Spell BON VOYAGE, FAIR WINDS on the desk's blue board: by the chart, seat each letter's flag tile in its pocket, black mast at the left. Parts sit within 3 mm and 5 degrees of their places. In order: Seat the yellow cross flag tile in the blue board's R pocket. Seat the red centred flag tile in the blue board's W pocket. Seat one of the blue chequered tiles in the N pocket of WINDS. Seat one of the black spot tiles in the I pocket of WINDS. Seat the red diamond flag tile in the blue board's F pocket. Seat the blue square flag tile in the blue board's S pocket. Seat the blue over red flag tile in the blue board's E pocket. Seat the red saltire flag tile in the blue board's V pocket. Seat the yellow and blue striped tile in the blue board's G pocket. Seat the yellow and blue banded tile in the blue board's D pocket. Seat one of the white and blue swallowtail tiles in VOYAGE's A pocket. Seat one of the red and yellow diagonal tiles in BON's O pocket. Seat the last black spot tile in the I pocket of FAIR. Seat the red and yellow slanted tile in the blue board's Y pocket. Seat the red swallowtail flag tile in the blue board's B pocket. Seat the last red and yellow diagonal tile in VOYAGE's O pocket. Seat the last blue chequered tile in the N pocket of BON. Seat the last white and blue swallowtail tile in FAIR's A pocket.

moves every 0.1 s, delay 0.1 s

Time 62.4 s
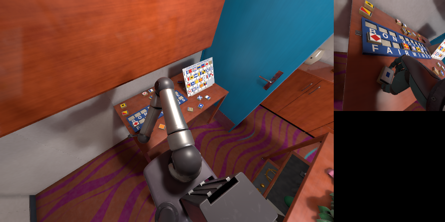C553 R456719353500600500497500600033t515514624i515580625m506544568r490540560l479540554e495595362

R502479502m500500497r500501498l500501498e511482498
R506470507500502500500
R514466519500505501500
R526468533500508501500t501513498m500501498r499501499l500501499
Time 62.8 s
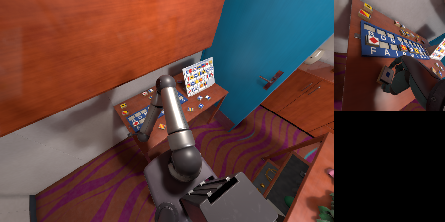C553 R457712354500600500498500600033t514514624i515580625m506544564r490541557l478541552e499587361

R536474547500512502500
R544482557500514503500e549473493
R548489562500516503500r500501499e549481494
R550493564500516503500e544487494
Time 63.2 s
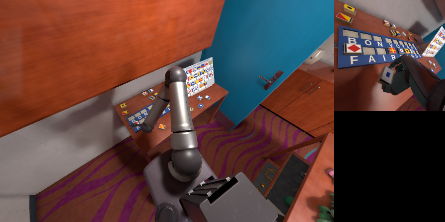C553 R468704370497600500511500599033t515514624i515580625m506545563r490542557l478542551e514577359

R550494565501516503500e538491494
R550495565501516503500e533494495
R550496565502517503500e529499496
R550497565502517502500e524502498
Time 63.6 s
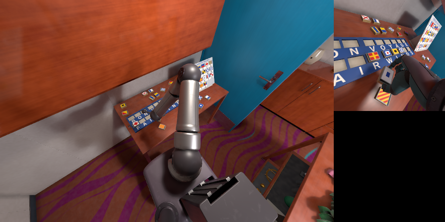C553 R482703389494600501527501596033t515514624i515580625m506545563r490542556l478542551e524575358

R550498564502517502500e520506500
R549499564501516502500e517510502
R549500564502516503500
R549501564502516503500
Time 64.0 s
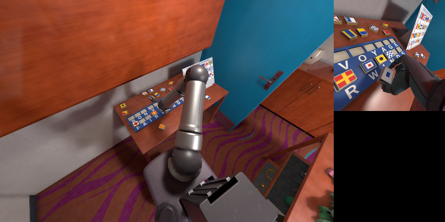C553 R500702413492600504547500588033t515514624i515580625m506545563r490542556l478542551e532577357

R549502564502517502500
R549503564502517502500e511529509
R548503564503516502500e512536511
R549504564503516502500
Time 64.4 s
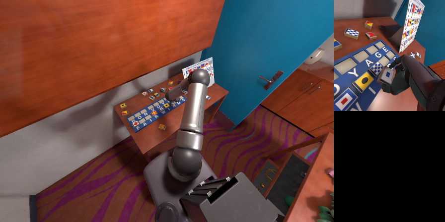C553 R514703432490599507561501579033t515514624i515580625m506545563r490542556l478542551e535583359

R547507560503516502500
R542511555502515502500
R533514543502512501500
R522516528
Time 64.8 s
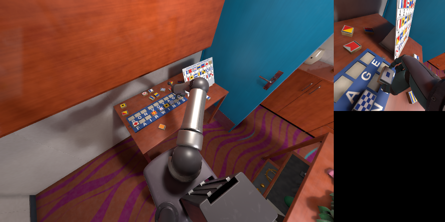C553 R530706455489599511576501566033t515514624i515580625m506545563r490542556l478542551e538602364

R512515515502504500500
R504512505
R501508501
hold
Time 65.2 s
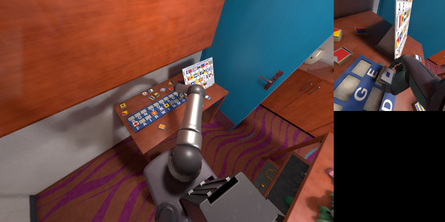C553 R535711461489599513579501562033t515514624i515580625m506545563r490542556l478542551e537609364

hold
hold
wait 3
R499498498
hold
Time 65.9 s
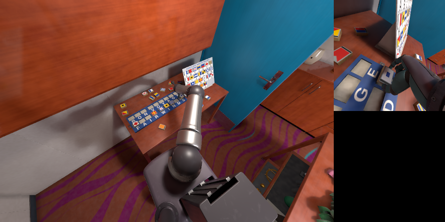C553 R535712461489599513579500562033t515514624i515580625m506545563r490542556l478542551e537610365

hold
hold
R499502498
R499504497501501500500
R499507497
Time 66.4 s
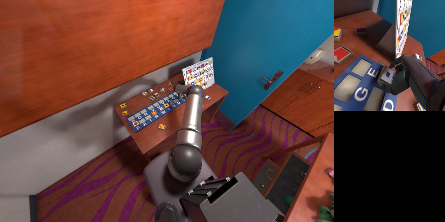C553 R534713461489599514579500561033t515514624i515580625m506545563r490542556l478542551e537610365

R500507497
R501506497
R501503497500500499500
R500503498496500496500
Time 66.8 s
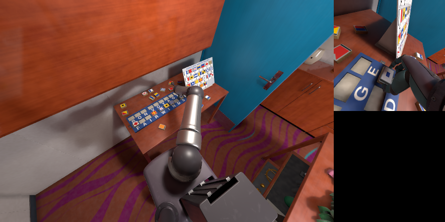C553 R535715460490598514579500561033t515514624i515580625m506545563r490542556l478542551e536611365

R498503501492500494500
R497503502490500492500t499513498r500501500
R496503502490500492500
hold
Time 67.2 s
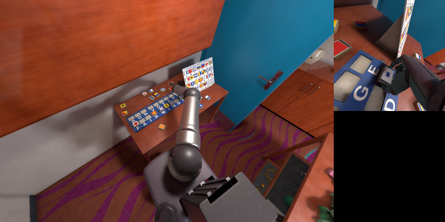C553 R534717461497600505579499561033t514514624i515580625m506545563r490543556l478542551e532617366

R498500500
R499499499499500499500
hold
hold
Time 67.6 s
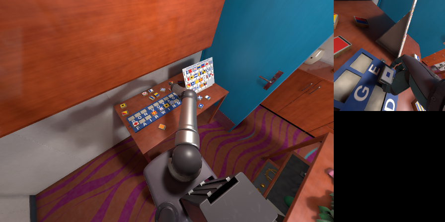C553 R534717461500600502579499561033t514515624i515580626m506545563r490543556l478542551e530620366

hold
Rt500506500i501493500
R500498499t500499500i500499500
R500497499t500498500i500502500
R500495499t500496500i500504500
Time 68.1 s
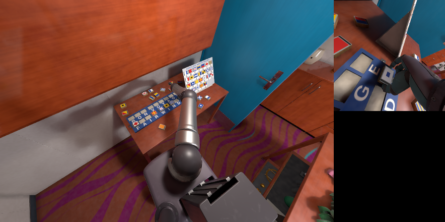C553 R534717461500600502579499561035t514513624i515582626m506545563r490543556l478542551e530620366

R500489498t500491500i500508500m500499503r500499502l500499501
R500483497t501492500m500499507r500500504l501498505
R501476489500497500500t501495500i500503499m500498507r500499504l500499503
R501472479500493500500m500499507r500497504l501499506
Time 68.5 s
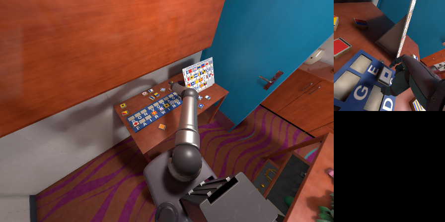C553 R534713460500600502579499561046t514505624i515589626m506544567r490543559l478540554e530617366

R503476461500487500500i500499500m500500505r500498504l500499504
R505483445500482500500r500499504
R506490431499478500500m500501502r500501503
R506494423499475500500r500500502l501500501
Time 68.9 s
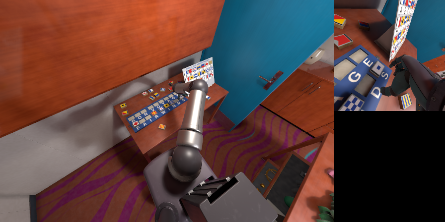C553 R536706446501600503567498575046t515505624i515588626m506543573r490541564l478539558e541593361

R506497419498474500500r500500502e529449471
R506498416498473501500e537460468
R506498416498473501500e548472464
R504497417498473501500e555480459
